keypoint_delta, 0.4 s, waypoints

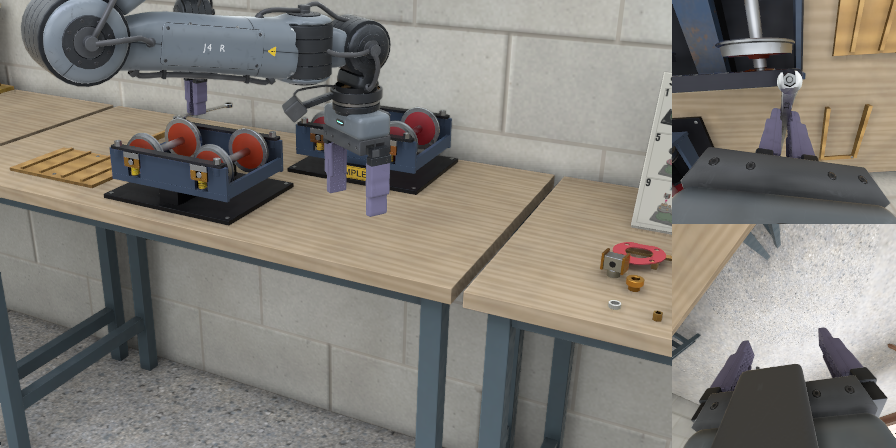R 26 428 1118, 0 100 0, 51 0 -86, 94. L -314 507 1867, -3 100 0, -74 -2 67, 13. Base. Camera 638, 0 39 92, 100 0 0

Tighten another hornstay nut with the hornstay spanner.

R501500500 L498486501506500493497499505 B500500500
